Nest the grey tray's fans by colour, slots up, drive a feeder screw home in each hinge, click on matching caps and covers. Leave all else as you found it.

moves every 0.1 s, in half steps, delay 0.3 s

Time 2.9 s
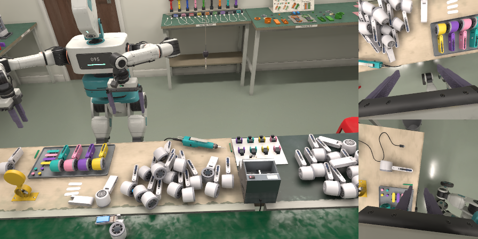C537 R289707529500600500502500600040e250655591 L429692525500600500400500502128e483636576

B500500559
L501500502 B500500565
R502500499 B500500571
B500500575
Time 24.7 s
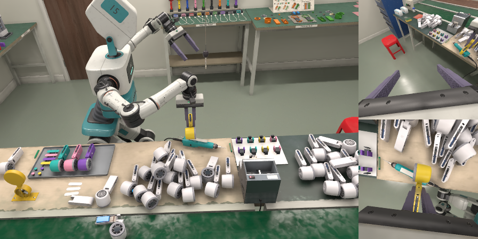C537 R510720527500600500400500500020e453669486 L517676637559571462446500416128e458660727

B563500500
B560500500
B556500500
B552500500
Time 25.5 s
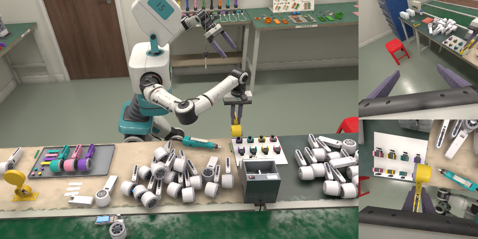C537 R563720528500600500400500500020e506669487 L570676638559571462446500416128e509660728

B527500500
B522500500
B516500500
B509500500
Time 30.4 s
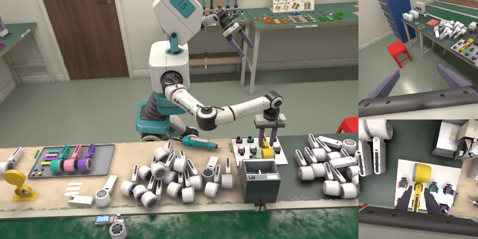C537 R592737502500600500400500500041e520676483 L592676638560571462446500416128e528660728

R490436531
R480454560500500500500
R475474580
R473482584
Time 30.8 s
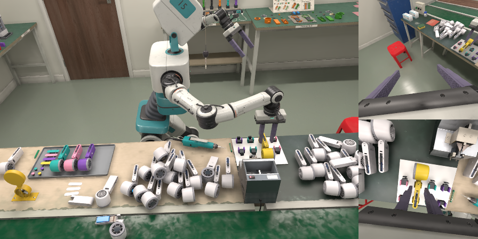C537 R591727504500600500400500500041e520671484 L592676638560571462446500416128e528660728

R475488570
R484492547
R492496527
hold
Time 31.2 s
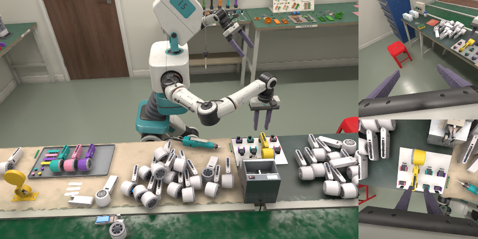C537 R586721521500600499400500500041e522670485 L592676638560571462446500416128e528660728

hold
hold
R500500500
hold
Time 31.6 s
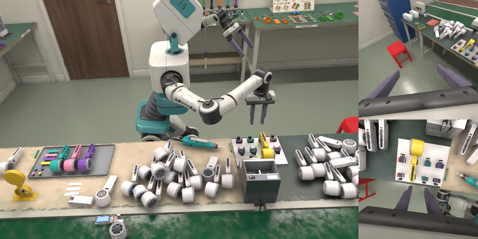C537 R584720526500600500400500500041e523670486 L592676638560571462446500416128e528660728

B497500500
B492500500
B486500500
B481500499
B476500499
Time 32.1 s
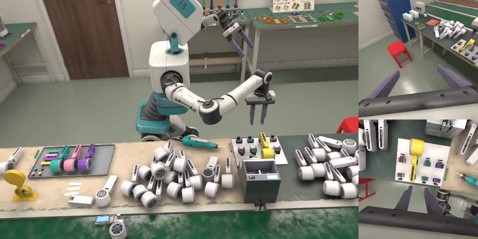C537 R583720526500600500400500500041e521670486 L591676638559571462446500416128e527660728

B470500500
B465500500
B460500499
B456500499
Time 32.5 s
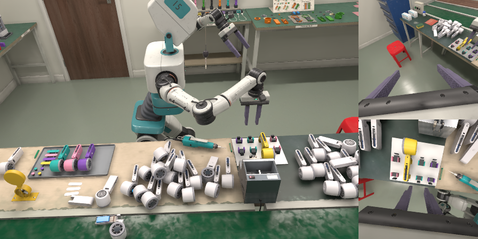C537 R574720525500600500400500500041e511670486 L582676638559571462446500416128e517660728

B452500499
B447500499
B443500499
B440500499
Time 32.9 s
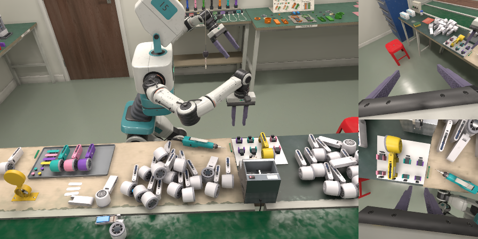C537 R559720525500600500400500500041e497670485 L567676638559571462446500416128e504660727

B437500498
B435500498
B432500499
B430500499
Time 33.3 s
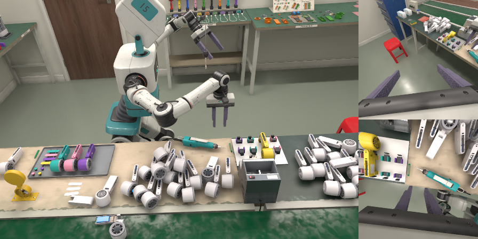C537 R531720524500600500400500501041e465670485 L539676637559571462446500416128e473660727

B428500499
B427500498
B426501498
B426501498
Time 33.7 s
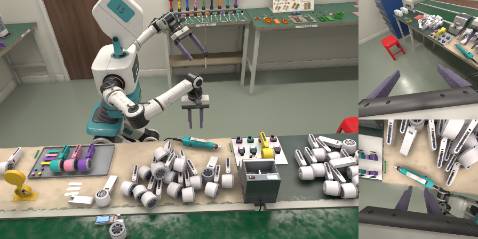C537 R504720524500600500400500501041e442670485 L513676636559571461445500416128e450660727

B426500499
B427500499
B428500499
B429500498
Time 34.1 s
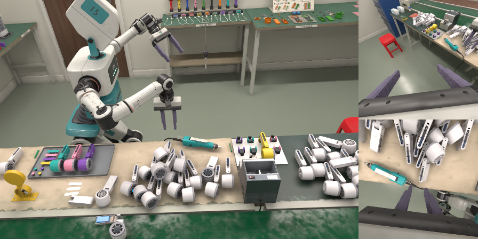C537 R467720523500600500400500502041e401670485 L477676636559571461445500416128e411660727

B430500498
B432500499
R500500500 B435500499
B438500499
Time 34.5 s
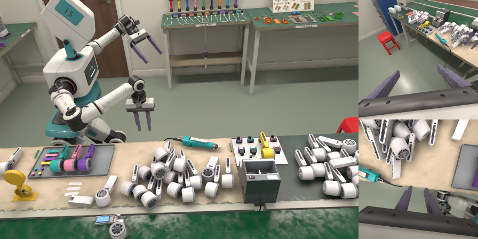C537 R439720523500600500400500502041e377670485 L449676636559571461445500417128e388660727

B441500499
B445500499
B449500499
B453500499
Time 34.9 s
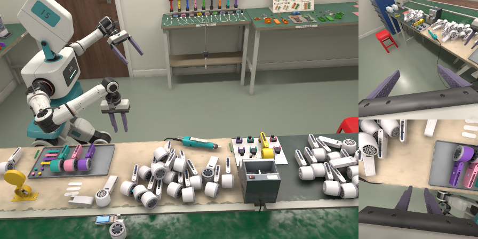C537 R407720523500600500400500502041e342670485 L417676635559571461444500417128e353660727

B457500499
B462500499
B467500499
B473500499
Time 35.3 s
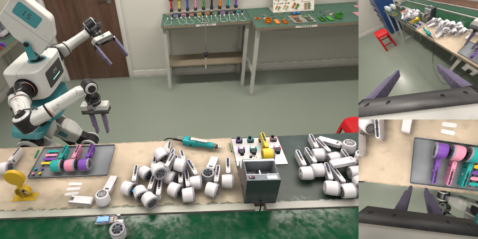C537 R385720523500600500400500503041e320670485 L395675635559571460444500417128e332660727

B478500500
B483500500
B488500500
B494500500
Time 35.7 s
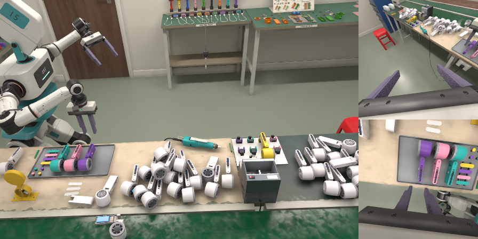C537 R371720523500600500400500503041e308670485 L382675635558571460444500417128e320660727

hold
hold
hold
hold
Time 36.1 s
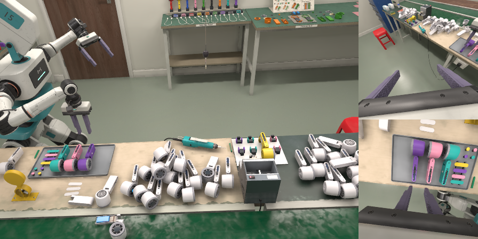C537 R366720523500600500400500503041e304670485 L377675635558571460444500417128e317660727

R502504489
R505508472497500499500
R511514449496498501500
R516520431493498500500
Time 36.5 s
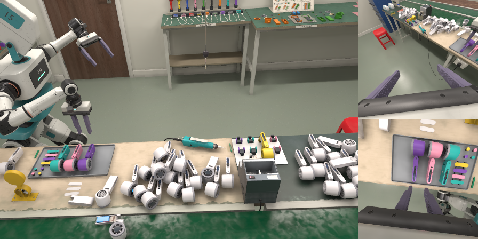C537 R367720523500600500400500503041e304670485 L378676635558571460444500417128e317660727

R519524422493498500500
R517522423493496500500
R512516440493498500500
R507510464494498499500
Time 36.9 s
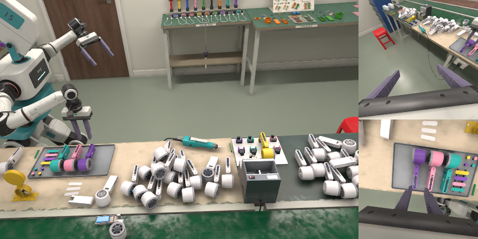C537 R369724511500600496400500502041e302672483 L378676635558571460444500417128e317660727

R504504485
R502502496
hold
hold
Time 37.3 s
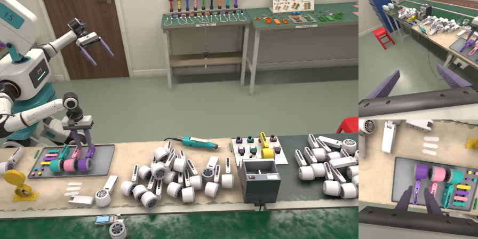C537 R372727500500600492400500500041e301672483 L378676635558571460444500417128e317660727

hold
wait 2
R500510500
R502524499500502500500
R502542499
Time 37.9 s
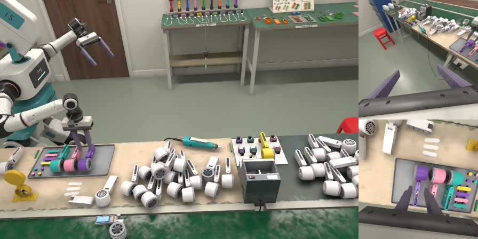C537 R372727499500600492400500500041e301672483 L378676635558571460444500417128e317660727

R502552499
R499544498
R499530498
R500516500
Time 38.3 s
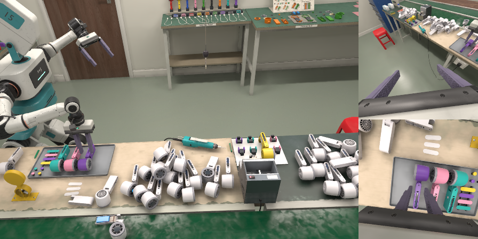C537 R372735499500600492400500501041e301675483 L378676635558571460444500417128e317660727

hold
hold
R500498500500500500492
hold
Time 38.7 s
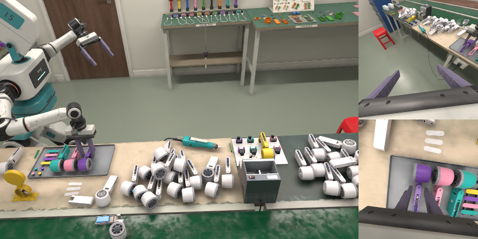C537 R372739499500600492400500501041e301676482 L378676635558571460444500417128e317660727

hold
R500500500500500500492
hold
R500500500500500500492
hold
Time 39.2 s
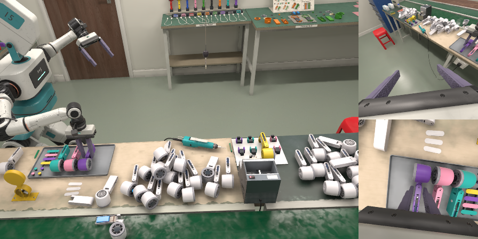C537 R372739499500600492400500501025e301676482 L378676635558571460444500417128e317660727

R500500500500500500492
hold
hold
hold
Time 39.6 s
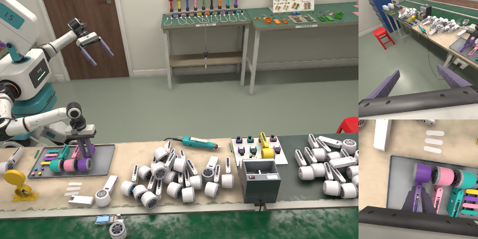C537 R372739499500600492400500501020e301676482 L378676635558571460444500417128e317660727

hold
R500484500
R500462500
R501430502
R498412508e506470505
R495428542503500501500e511470509
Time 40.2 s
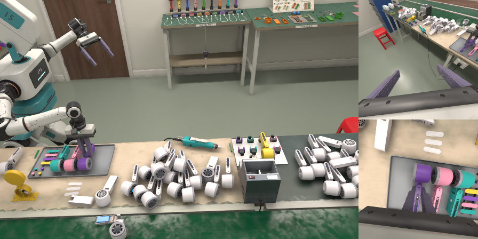C537 R372736499500600492400500501020e301675483 L378676635558571460444500417128e317660727

R492460581507500500500
R490482599507500500500
R491490601508500502500
R491498579508500502500
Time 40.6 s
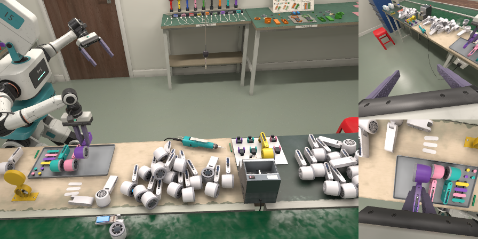C537 R371721508500600495400500501020e303670484 L378676635558571460444500417128e317660727

R495500552
R497500524
hold
hold
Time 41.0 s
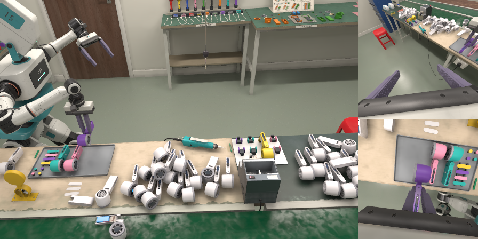C537 R370720525500600499400500501020e308670487 L378676635558571460444500417128e317660727

R500500500502500499500
hold
R500498500
hold
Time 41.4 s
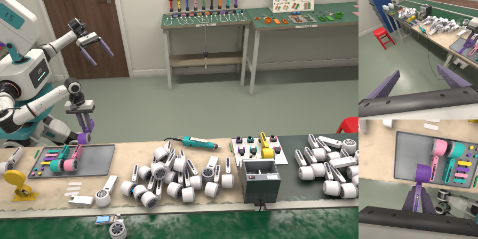C537 R369720526500600500400500501020e308670487 L378676635558571460444500417128e317660727

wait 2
B503500500
B509500500
B515500500
B521500500
B527500500
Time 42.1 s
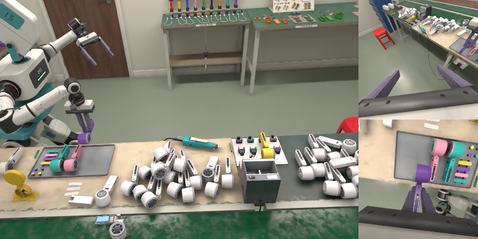C537 R370720526500600500400500501020e309670487 L378675635558571460444500417128e319660727

B533500500
B538500500
B543500500
B547500500
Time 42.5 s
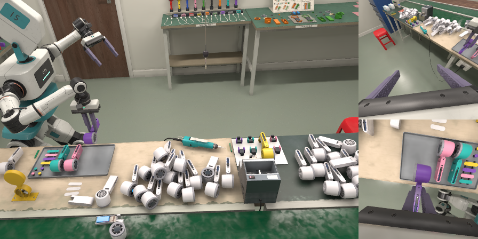C537 R378720526500600500400500501020e317670487 L386675635559571460444500417128e326660727

B552500500
B556500500
B560500500
B564500500
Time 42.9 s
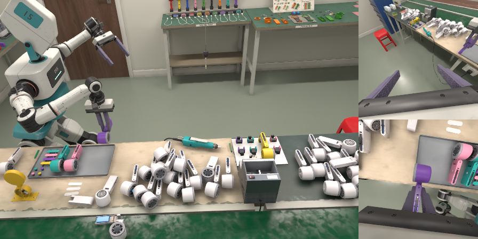C537 R397720526500600500400500501020e335670487 L405675635558571460444500417128e344660726

B567500500
B569500500
B570500499
B571500499
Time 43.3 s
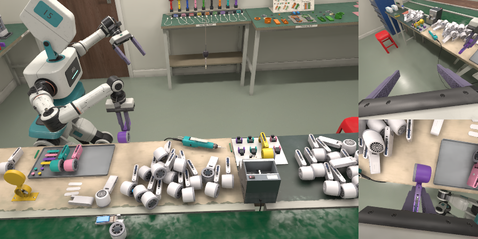C537 R426720525500600500400500501020e368670486 L435675634558571460444500417128e378660726

B573500500
B574500500
B573500500
B572500500
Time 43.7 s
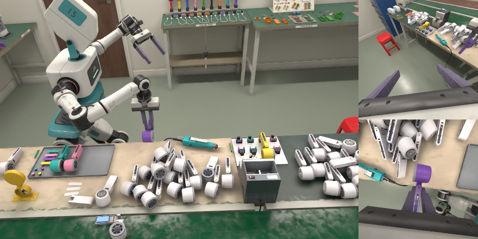C537 R457720524500600500400500501020e399670485 L466676634558571460444500417128e409660725

B571500500
B570500500
B568500500
B565500500
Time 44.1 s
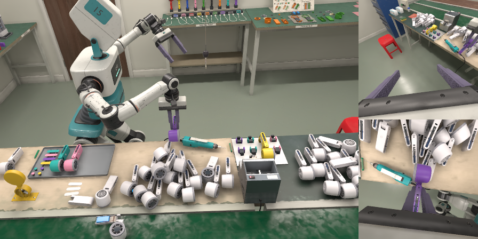C537 R485720524500600500400500501020e423670485 L494676633558571460444500417128e433660724

B562500500
B559500500
B555500500
B550500500
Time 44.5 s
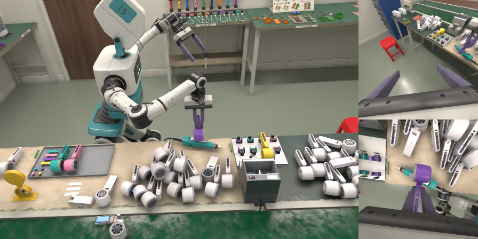C537 R515720523500600500400500501020e453670484 L524676632558571460444500417128e463660724

B545500500
B540500500
B535500500
B530500500
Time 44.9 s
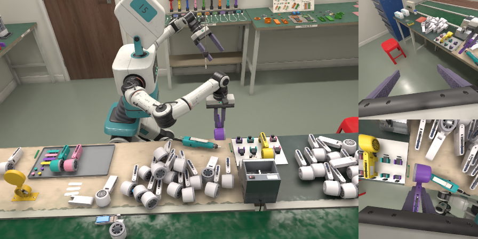C537 R542720523500600500400500501020e482670484 L550676632558571460444500417128e492660723

B525500500
B519500500
B512500500
B506500500
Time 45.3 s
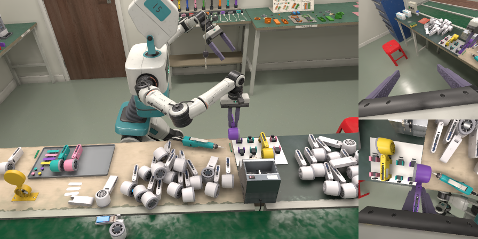C537 R557720522500600500400500501020e496670483 L565676632558571460444500417128e506660723

hold
hold
hold
R500500490
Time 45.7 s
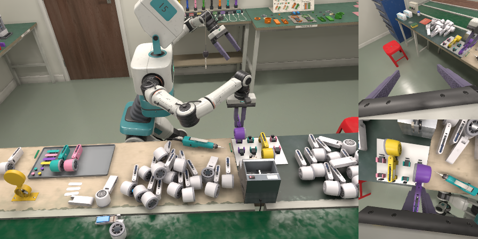C537 R561720522500600500400500501020e499670483 L570676631558571460444500417128e509660723

R501500477
R502502457
R505502441
R506504431
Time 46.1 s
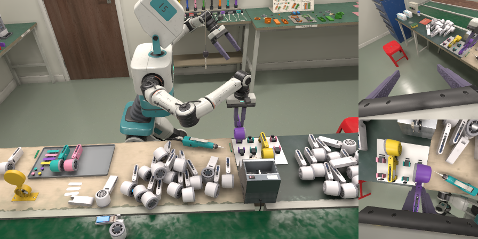C537 R561720521500600500400500501020e499670483 L569676632558571460444500417128e509660723

R505502433
R503502452
R501500470
R501500484
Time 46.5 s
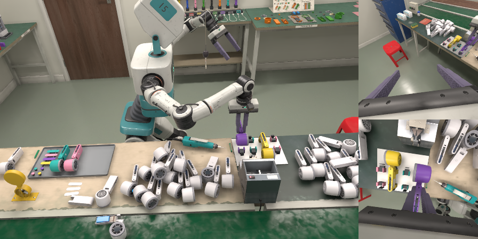C537 R562721508500600501400500501020e494671480 L570676631558571460444500417128e509660723

hold
hold
hold
hold
